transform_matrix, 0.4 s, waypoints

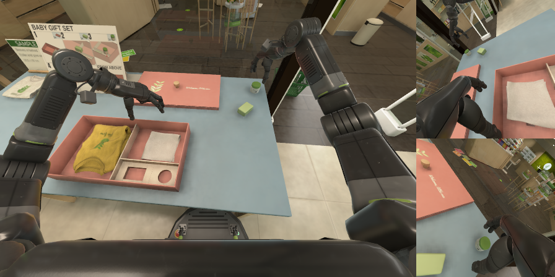R 693 -231 142, 0 0 -100, 94 34 0, 76, tips 15 3 125, 24 95 126, 6 92 126, -10 40 66, -21 39 59. L 470 227 133, 0 0 -100, -40 92 0, 94, tips 15 8 124, 24 -101 125, 6 -101 125, -10 -40 66, -22 -39 60. Base. Head 0 52. Camera 111 0 516, 54 0 -84, 0 -100 0
right matrix: -0.345 0.939 -0.001 0.693 0.939 0.345 -0.002 -0.231 -0.001 -0.001 -1.000 0.142; gripper: 0.076; thumb: 0.015 0.003 0.125; index: 0.024 0.095 0.126; middle: 0.006 0.092 0.126; ring: -0.010 0.040 0.066; little: -0.021 0.039 0.059
left matrix: -0.917 -0.398 -0.002 0.470 -0.398 0.917 0.003 0.227 0.001 0.004 -1.000 0.133; gripper: 0.094; thumb: 0.015 0.008 0.124; index: 0.024 -0.101 0.125; middle: 0.006 -0.101 0.125; ring: -0.010 -0.040 0.066; little: -0.022 -0.039 0.060
base: 0.000 0.000 0.000
head: -0.002 0.909

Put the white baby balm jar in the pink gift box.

right matrix: -0.293 0.956 0.003 0.719 0.956 0.293 -0.001 -0.242 -0.002 0.003 -1.000 0.131; gripper: 0.060; thumb: 0.015 0.009 0.125; index: 0.023 0.091 0.126; middle: 0.006 0.089 0.125; ring: -0.010 0.040 0.064; little: -0.021 0.039 0.058
left matrix: -0.884 -0.467 -0.003 0.480 -0.467 0.884 0.004 0.158 0.001 0.005 -1.000 0.136; gripper: 0.093; thumb: 0.015 0.007 0.124; index: 0.024 -0.100 0.126; middle: 0.006 -0.101 0.126; little: -0.021 -0.039 0.060
